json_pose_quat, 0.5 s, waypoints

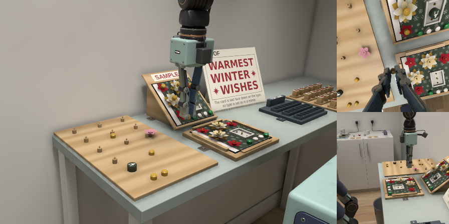R 523 -178 90, 0 1 -100, -7 -100 -1, 13. Base. Camera 1 422 363, 66 -67 -34, -70 -71 4
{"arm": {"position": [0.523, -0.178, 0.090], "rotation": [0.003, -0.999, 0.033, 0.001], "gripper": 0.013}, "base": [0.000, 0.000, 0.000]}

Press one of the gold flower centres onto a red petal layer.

{"arm": {"position": [0.497, -0.312, 0.077], "rotation": [0.000, -0.999, 0.034, 0.001], "gripper": 0.000}}
